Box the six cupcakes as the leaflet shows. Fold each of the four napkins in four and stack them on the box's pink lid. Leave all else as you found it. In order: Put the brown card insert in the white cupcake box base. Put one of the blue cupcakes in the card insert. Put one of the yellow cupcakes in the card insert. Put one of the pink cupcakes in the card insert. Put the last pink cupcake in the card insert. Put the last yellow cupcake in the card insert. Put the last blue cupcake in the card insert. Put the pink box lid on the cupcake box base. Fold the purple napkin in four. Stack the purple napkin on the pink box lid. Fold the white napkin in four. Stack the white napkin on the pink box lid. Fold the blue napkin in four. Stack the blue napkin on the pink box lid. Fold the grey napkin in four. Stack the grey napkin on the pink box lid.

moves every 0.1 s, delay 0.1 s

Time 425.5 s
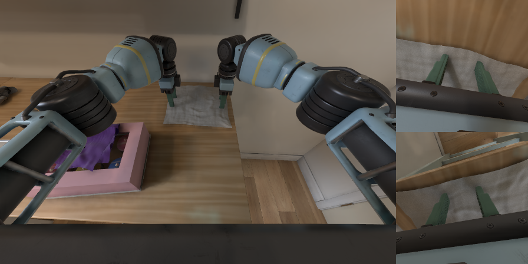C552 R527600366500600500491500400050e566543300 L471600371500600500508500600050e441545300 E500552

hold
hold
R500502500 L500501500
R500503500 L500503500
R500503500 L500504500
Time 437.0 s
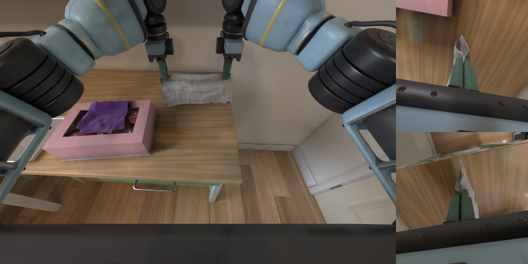C552 R525568364500600500500500400002e563528298 L469568364500600500500500600002e432531299 E500552

hold
hold
hold
hold
hold
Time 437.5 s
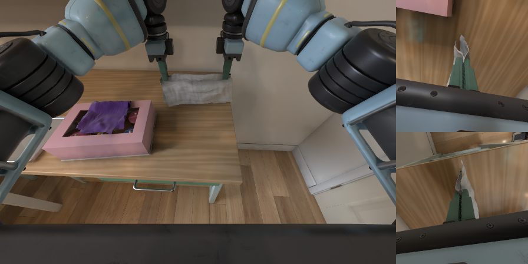C552 R525568364500600500500500400002e563528298 L469568364500600500500500600002e432531299 E500552

hold
hold
R500501499 L499502499
R500503497501500500500 L499504497
R500507495 L499506495501500501500
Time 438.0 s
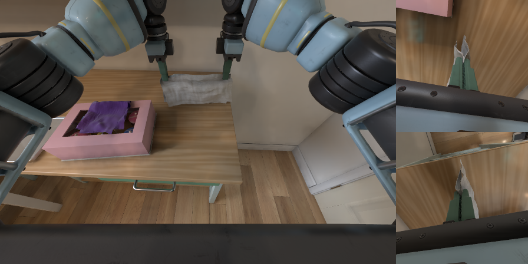C552 R525569364500600501500501400002e564529299 L469569364500600500500500600002e431532299 E500552

R500509492502500500500 L500508493502500501500
R500511490503500500500 L500511491503500500500
R500512488504500500500 L499513489504500500500
R500512487505500500500e524504498 L499512488505500500500
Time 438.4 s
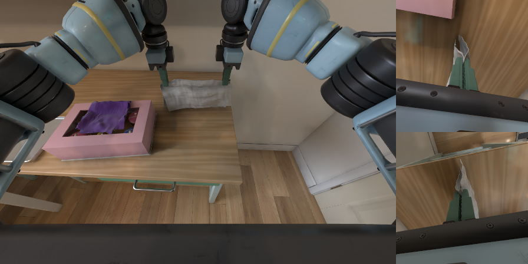C552 R525573359500600505500505400002e573532298 L469574360500600505500495600002e422536299 E500552

R500512487505500500500 L499511487505500500500
R501511487505500500500 L500511487506499500500e479504496
R501512487505500500500 L500512488506499501500e481505495
R501511488506500500500 L499511488505500501500
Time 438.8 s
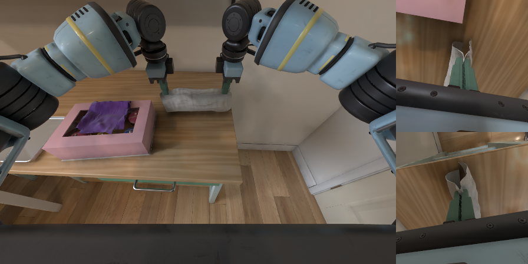C552 R525579354500599514500514401002e583535297 L469579354500599514500486599002e413539297 E500552

R500511487506500500500 L499511488505500500500
R500512487505500500500 L499511488506500500500
R501511488505500499500 L500511488506500500500
R501511488506500499500 L500511488506500500500
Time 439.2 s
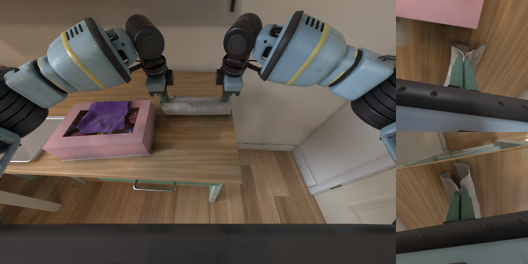C552 R525584348500598522500522402002e590537295 L469584348500598522500478598002e406543294 E500552

R500511487506500500500 L499511488506500501500
R500511487506500500500 L499511488506500501500
R501511488506500500500 L499511488506500500500
R501511488506500500500 L500511488506500500500
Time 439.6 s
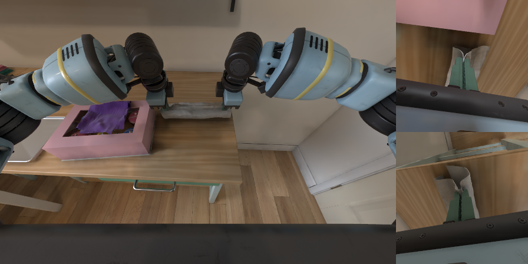C552 R525588343500595531500531405002e595540293 L469589343500595531500469595002e401547292 E500552

R501511487506500500500 L499511488506499501500
R500511487506500500500 L499510487506499501500
R500511487506501499500 L499510487506500500500
R501510487506501499500 L500511487506500500500
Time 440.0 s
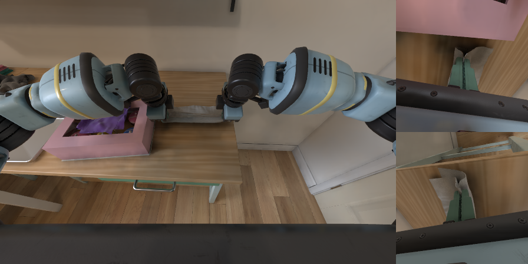C552 R525593337500592540500540408002e598543291 L469593337500592539500461592002e397550290 E500552

R501510487506500500500e506502497 L500510487506500500500
R501510487506500500500 L500509487506500501500
R500509486506500500500 L499510487506500501500
R500509487505500499500 L499509488506500501500e496503497
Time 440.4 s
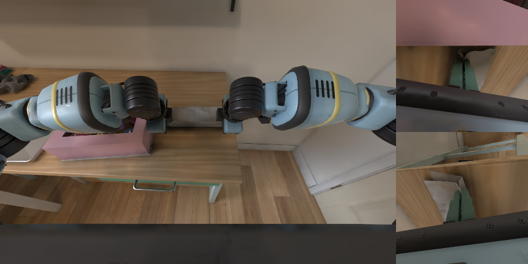C552 R525597331500587549500549413002e601545290 L469598331500588548500452588002e394553288 E500552

R501507490504500499500 L499507490505500500500
R501505493503500500500 L499505493503499500500
R501503496502500500500 L500504495502499500500
R501502498
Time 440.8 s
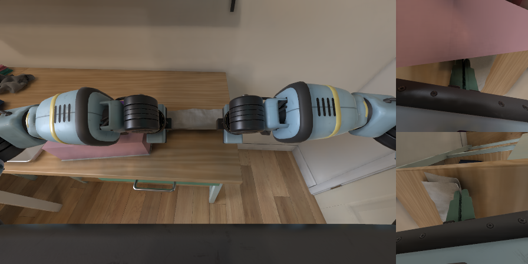C552 R525600327499585553500553415002e601546290 L469600327500585553500447585002e393554287 E500552

hold
hold
hold
hold
R500498500500500500524 L499498500500500501524
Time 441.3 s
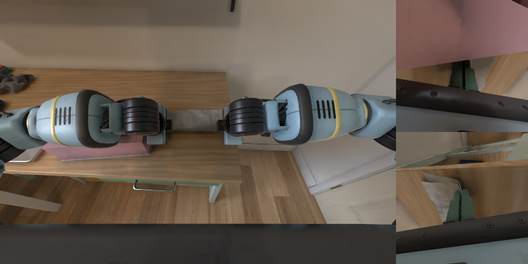C552 R525600327500585553500553415002e601547290 L469600327500585553500447585002e393554287 E500552

R500496499 L499496499
R500495497 L501495497
R500495496 L501495496
R500496494 L500496494
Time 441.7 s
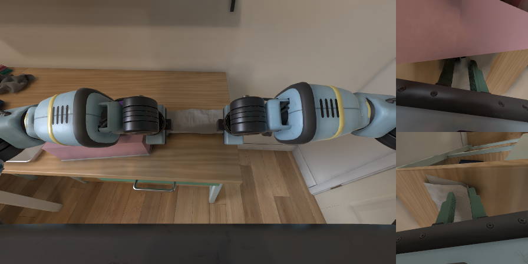C552 R525598326500585553500553415026e602546290 L469598326499585553500447585026e393553287 E500552

R500497493 L500497493
R500498493 L500498493
R500498493 L500498493
R500498493 L500498493
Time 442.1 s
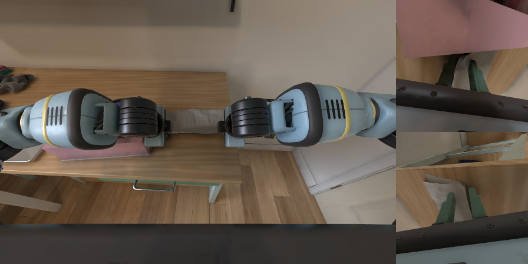C552 R525597323500585553500553415026e602545289 L469597323499585553500447585026e393553287 E500552

R500497493 L500497493
R500495494 L500495494
R500494495 L500494495
R500494495 L501494496
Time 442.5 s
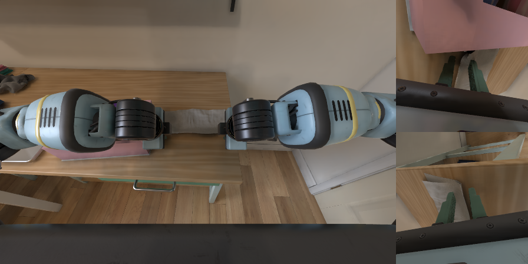C552 R525595320500585553500553415026e602545289 L469595320499585553500447585026e393552287 E500552

R500494495 L500494496
R499494496 L500493496
R500494496 L500493496
R500495497 L500495496
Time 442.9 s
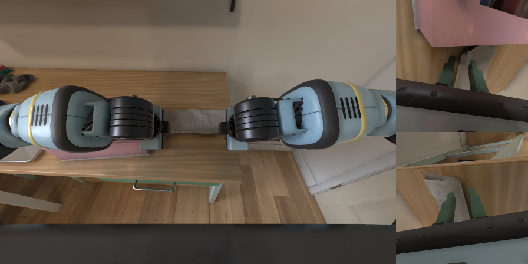C552 R525592318500585553500553415026e602543289 L469592319499585553500447585026e393551287 E500552

R500496498 L500497497
hold
hold
hold
R500499501499500500524 L501498501499500500524
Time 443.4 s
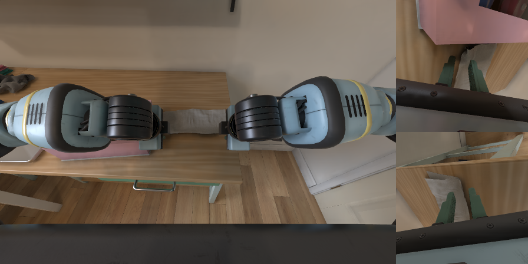C552 R525591318500585553500553415026e602543289 L469592318499585553500447585026e393551287 E500552

R500496502497500500500 L502495502497501499500
R499492503495500500500 L503490504494501499500
R499489505493501500500 L504487505491500500500
R500487507491500499500 L505483507490500500500e508486506
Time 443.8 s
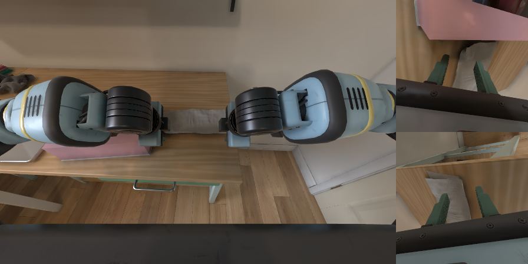C552 R525589319500588548500548412050e602541290 L470589319500588547500453588050e394548288 E500552

R500486508489500499500 L505482508489500500500e509485506
R498485508489501500500 L505482509488501499500
R498486508489501501500 L506485510489503500500
R498489508490503501500 L505488511490505500500
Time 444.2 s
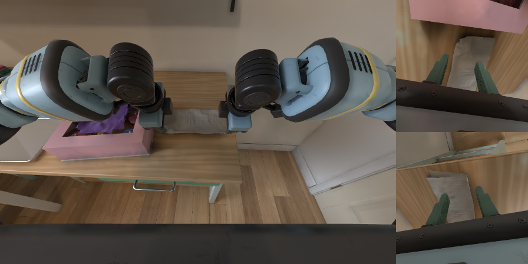C552 R524583322501594533499533406050e599537291 L472581323500595532501468595050e398543291 E500552

R498491509491506501500 L506490511491506501500
R497492510491507502500e490493504 L505491512491507501500
R497493510491507502500 L505492513491507501500
R497494509491507501500 L504493512492506501500
